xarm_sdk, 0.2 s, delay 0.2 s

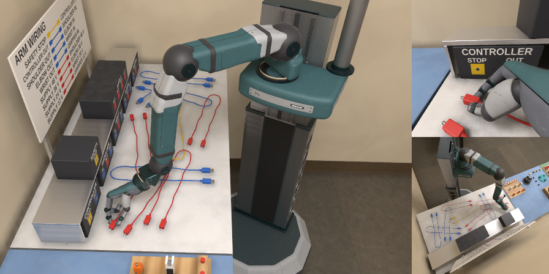R 594 -302 813, 67 17 -72, 25 -97 0, 3, tips 16 33 124, 16 58 125, 6 44 70. Base. Camera 1094 289 1814, -66 -35 -66, -48 88 1
arm.set_servo_cartesian([594.0, -302.1, 813.2, 179.8, -44.1, 14.5])
arm.set_gripper_position(27)
arm.move_thumb(16.2, 32.9, 124.1)
arm.move_index(15.8, 58.2, 125.1)
arm.move_middle(6.4, 43.7, 70.4)
base.move(0.0, 0.0, 0.0)

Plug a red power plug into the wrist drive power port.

arm.set_servo_cartesian([589.6, -293.8, 852.3, 179.8, -44.1, 15.0])
arm.set_gripper_position(0)
arm.move_thumb(16.3, 47.2, 119.9)
arm.move_index(17.7, 44.9, 119.9)
arm.move_middle(6.4, 43.8, 65.7)
